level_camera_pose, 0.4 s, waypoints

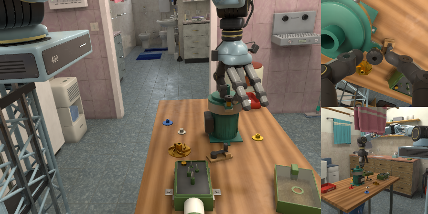R 202 298 757, 0 100 0, 35 0 -94, 37, tips 0 -31 176, 30 124 157, 0 29 178, -30 125 157. Base. Camera 488, -3 39 92, 100 7 0
R550574439500600500535500406037t500500500i500500500m500500500r500500500 B500500500

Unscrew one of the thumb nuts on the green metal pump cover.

R551575439500600500478500402037i500500501
